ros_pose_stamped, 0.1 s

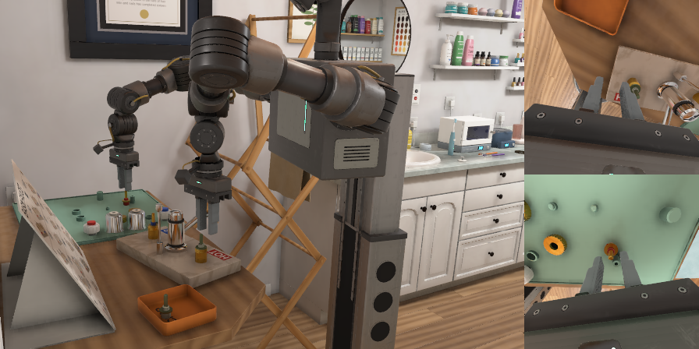R 512 -508 75, -1 0 -100, 43 -90 0, 28. L 392 141 147, 0 0 -100, 43 -90 0, 28. Base. Camera 663 1221 550, -34 -91 -24, -94 34 3
right_pose: {position: {x: 0.5117, y: -0.5076, z: 0.0747}, orientation: {x: -0.975, y: -0.222, z: 0.003, w: 0.001}}
right_gripper: {position: 0.0277}
left_pose: {position: {x: 0.3919, y: 0.1412, z: 0.1469}, orientation: {x: -0.976, y: -0.220, z: 0.000, w: 0.002}}
left_gripper: {position: 0.0279}
base: {forward: 0.0000, left: 0.0000, turn_left: 0.000}

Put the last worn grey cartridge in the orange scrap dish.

right_pose: {position: {x: 0.5109, y: -0.5073, z: 0.0745}, orientation: {x: -0.975, y: -0.223, z: 0.002, w: 0.000}}
left_pose: {position: {x: 0.3893, y: 0.0982, z: 0.1408}, orientation: {x: -0.976, y: -0.219, z: 0.000, w: -0.001}}
